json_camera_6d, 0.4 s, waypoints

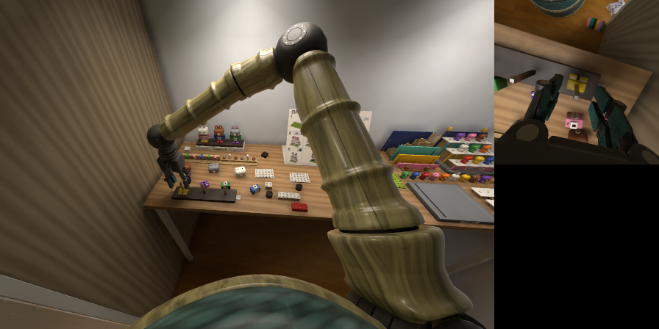R -293 77 720, 1 75 66, -100 -5 7, 56. Base. Head -16 41. Camera 1377, 0 -75 -66
{"arm": {"position": [-0.293, 0.077, 0.720], "rotation": [-0.082, 0.662, -0.745, -0.997, -0.050, 0.065], "gripper": 0.056}, "base": [0.000, 0.000, 0.000], "head": [-0.285, 0.721]}

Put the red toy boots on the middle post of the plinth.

{"arm": {"position": [-0.353, 0.023, 0.766], "rotation": [-0.294, 0.635, -0.714, -0.956, -0.192, 0.223], "gripper": 0.049}, "base": [0.000, 0.000, 0.001], "head": [-0.283, 0.721]}
